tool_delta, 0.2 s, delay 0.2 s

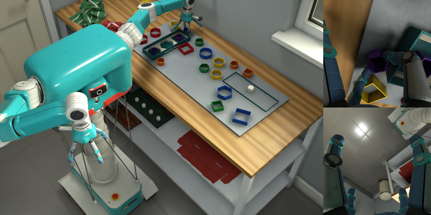R -270 1072 772, 0 100 0, 74 0 67, 126, tips 0 -73 123, 72 0 123, 0 72 123, -72 0 123. L 130 1419 1907, -1 100 0, 25 0 -97, 31, tips 0 23 123, 93 0 111, 0 -22 123, -94 0 111. Base. Camera 1459, -1 75 67, 100 2 0

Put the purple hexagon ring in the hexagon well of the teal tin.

R500500500t500500500 L496502468500500495483t500491497i494500505m500513495r508500505 B500500500
